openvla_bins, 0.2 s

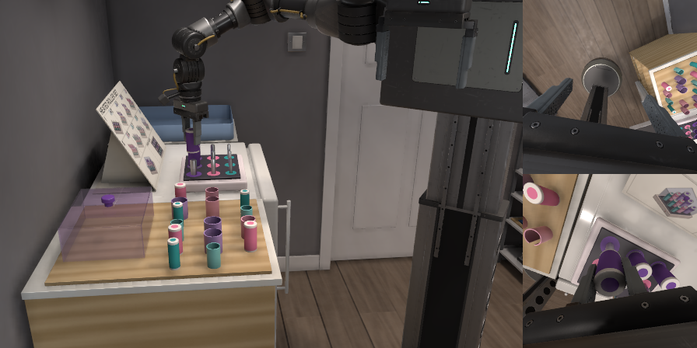R -210 -106 1533, 0 93 36, -72 -26 65, 37. L 240 -149 766, 0 93 37, -85 -19 49, 110. Base. Camera 622, 0 -93 -37

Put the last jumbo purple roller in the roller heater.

128 138 131 128 128 128 2 128 128 128 128 128 128 255 128 128 128
